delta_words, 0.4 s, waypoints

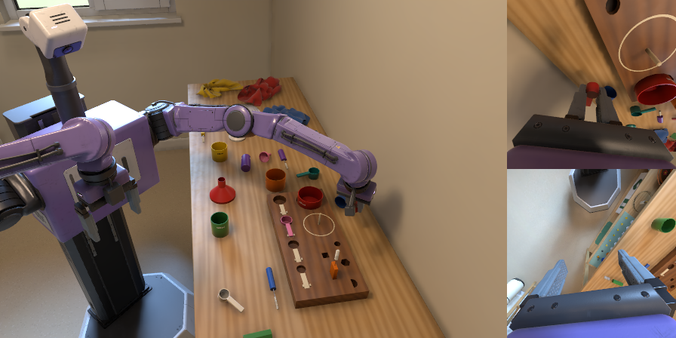R -302 571 559, 0 100 0, 63 0 78, 94. L 297 743 788, 21 93 32, -85 1 53, 22. Base. Camera 844, 0 61 79, 100 0 0

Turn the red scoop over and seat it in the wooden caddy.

R right 0 L right 0 tipaway 0 close 22 B500500501
